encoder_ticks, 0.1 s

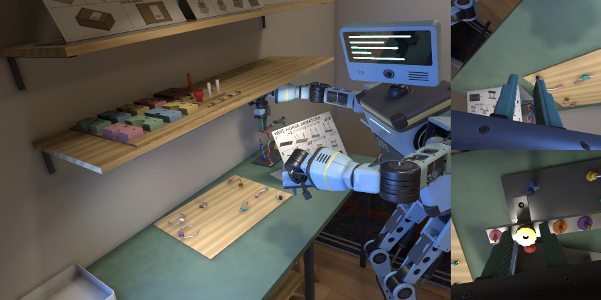R joints 114 64 -85 54 -93 94 28, 527 -616 220, 1 0 -100, -60 -80 -1, 35. L joints 120 43 -99 95 122 -67 125, 504 126 228, -12 -52 -84, 98 -18 -3, 22. Torso joints 442. Base. Camera 759 1227 916, 0 -92 -40, -99 5 -12
3341,2772,1078,2668,991,3120,2366,35,3410,2534,922,3127,3438,1290,3471,22,442,0,0,2048

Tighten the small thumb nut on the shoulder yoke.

3337,2771,1086,2663,990,3123,2056,35,3410,2534,922,3127,3438,1290,3471,22,442,0,0,2048
